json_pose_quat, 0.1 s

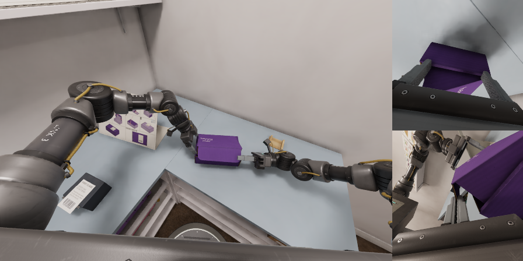R 457 -186 113, 2 100 0, 68 -1 -74, 2. L 555 31 86, -1 -39 -92, 100 -2 0, 110. Base. Head 3 48. Camera 125 4 662, 67 3 -74, 5 -100 0
{"right": {"position": [0.457, -0.186, 0.113], "rotation": [0.657, -0.661, -0.251, -0.264], "gripper": 0.002}, "left": {"position": [0.555, 0.031, 0.086], "rotation": [0.138, 0.702, 0.685, -0.142], "gripper": 0.110}, "base": [0.000, 0.000, 0.000], "head": [0.052, 0.838]}

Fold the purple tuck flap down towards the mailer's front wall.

{"right": {"position": [0.469, -0.187, 0.115], "rotation": [0.630, -0.638, -0.308, -0.320], "gripper": 0.000}, "left": {"position": [0.555, 0.031, 0.073], "rotation": [0.132, 0.701, 0.687, -0.137]}}
